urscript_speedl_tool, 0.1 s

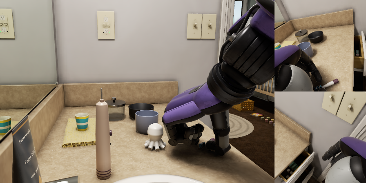R 416 74 949, -18 90 -39, -38 31 87, 122, tips 26 -19 216, 27 183 217, 11 76 130, -17 70 116, -37 68 104. L 184 286 612, 22 94 26, 71 3 -71, 8, tips 29 -57 196, 32 -107 198, 10 -76 130, -17 -71 115, -37 -69 104. Camera 290, 0 21 98, 100 0 0

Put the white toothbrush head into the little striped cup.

speedl(in_tool([0.000, 0.000, 0.000, 0.00, 0.00, 0.00]), a=5) # right
rq_move(70) # right
set_thumb([0.000, 0.000, 0.000]) # right
set_index([0.000, 0.000, 0.000]) # right
set_middle([0.000, 0.000, 0.000]) # right
set_ring([0.000, 0.000, 0.000]) # right
set_little([0.000, 0.000, 0.000]) # right
speedl(in_tool([0.000, 0.000, 0.000, 0.00, 0.00, 0.00]), a=5) # left
rq_move(252) # left
set_thumb([0.000, 0.000, 0.000]) # left
set_index([0.000, 0.000, 0.000]) # left
set_middle([0.000, 0.000, 0.000]) # left
set_ring([0.000, 0.000, 0.000]) # left
set_little([0.000, 0.000, 0.000]) # left
